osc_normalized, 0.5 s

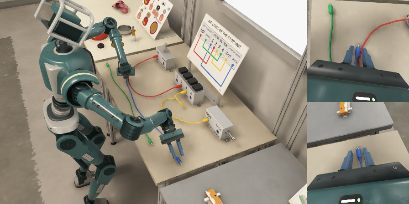R 419 -518 40, 3 -77 -64, -100 -5 0, 31. L 398 208 39, 22 67 -71, 95 -31 -1, 26. Base. Camera -78 -1340 1258, 30 68 -67, 92 -39 1

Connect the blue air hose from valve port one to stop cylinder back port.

[-0.001, -0.030, -0.125, 0.000, 0.000, 0.000, 0.44, -0.065, 0.031, -0.110, -0.002, -0.007, 0.001, 0.52, 0.000, 0.000, 0.000]
